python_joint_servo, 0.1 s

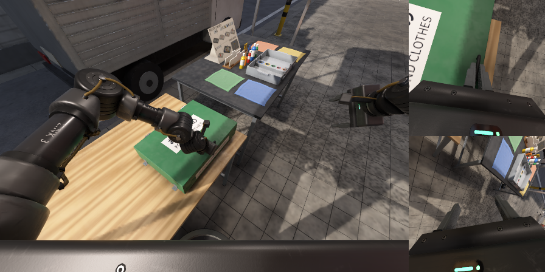R joints 124 75 -114 127 -70 -17 46, 509 -451 1179, 60 -3 -80, 80 7 60, 79. L joints 87 6 -124 99 -30 -37 -46, 545 -34 932, 49 -37 -79, -60 -80 0, 8. Torso joints 852. Base. Head 0 52. Camera 125 0 1541, 61 0 -79, 0 -100 0
right.servo_j([2.169, 1.301, -1.983, 2.215, -1.227, -0.300, 0.799])
right.gripper.move(0.079)
left.servo_j([1.512, 0.097, -2.168, 1.723, -0.515, -0.653, -0.809])
left.gripper.move(0.008)
torso.move(0.852)
base.move(0.000, 0.000, 0.000)
head.move(0.000, 0.908)

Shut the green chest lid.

right.servo_j([2.168, 1.302, -1.983, 2.214, -1.226, -0.300, 0.796])
left.servo_j([1.511, 0.092, -2.165, 1.720, -0.522, -0.655, -0.801])
left.gripper.move(0.022)
